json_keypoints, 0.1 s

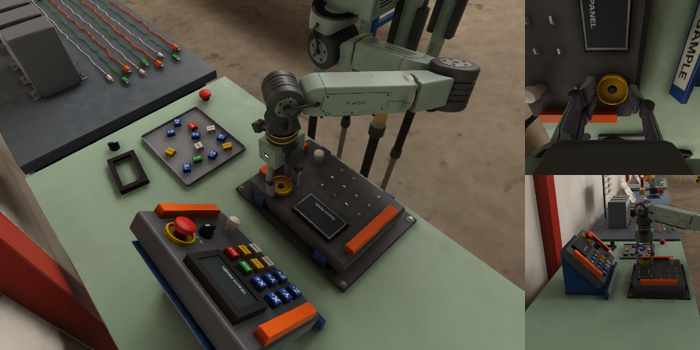R 607 188 79, 0 0 -100, 100 -3 0, 52. Base. Camera 962 545 716, -41 -49 -77, -74 67 -3
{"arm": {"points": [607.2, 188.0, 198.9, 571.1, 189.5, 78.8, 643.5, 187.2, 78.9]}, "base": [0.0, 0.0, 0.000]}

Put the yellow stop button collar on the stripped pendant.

{"arm": {"points": [607.1, 188.0, 193.9, 575.7, 189.4, 73.8, 638.9, 187.3, 73.9]}, "base": [-0.1, 0.3, 0.000]}
